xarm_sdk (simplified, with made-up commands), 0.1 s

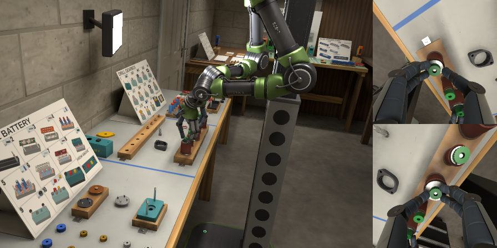R 242 12 106, -1 0 -100, -80 -60 1, 19, tips 0 -19 146, 12 17 147, -12 17 147. L 240 172 106, -1 0 -100, 84 -54 -1, 22, tips 0 22 145, 12 -17 146, -12 -18 147. Base. Camera -20 1394 648, 20 -91 -36, -97 -24 8
right.set_servo_cartesian([242.4, 12.4, 106.2, 179.6, 0.0, -53.3])
right.set_gripper_position(127)
right.move_thumb(0.0, -18.6, 145.7)
right.move_index(11.5, 17.3, 147.1)
right.move_middle(-11.5, 17.4, 146.6)
left.set_servo_cartesian([240.5, 171.7, 105.7, -179.6, 0.3, 57.5])
left.set_gripper_position(152)
left.move_thumb(0.0, 22.4, 145.2)
left.move_index(11.5, -16.7, 146.3)
left.move_middle(-11.5, -17.7, 146.7)
base.move(0.0, 0.0, 0.0)

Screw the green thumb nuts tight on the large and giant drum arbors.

right.set_servo_cartesian([243.1, 11.8, 105.1, 180.0, 0.3, -70.6])
right.set_gripper_position(18)
right.move_thumb(0.0, -11.2, 142.1)
right.move_index(11.5, 11.3, 144.5)
right.move_middle(-11.5, 12.5, 144.1)
left.set_servo_cartesian([239.8, 171.3, 104.3, -180.0, 0.1, 40.3])
left.set_gripper_position(76)
left.move_thumb(0.0, 12.7, 142.3)
left.move_index(11.5, -12.3, 144.3)
left.move_middle(-11.5, -12.9, 144.3)
base.move(0.1, -0.1, 0.0)
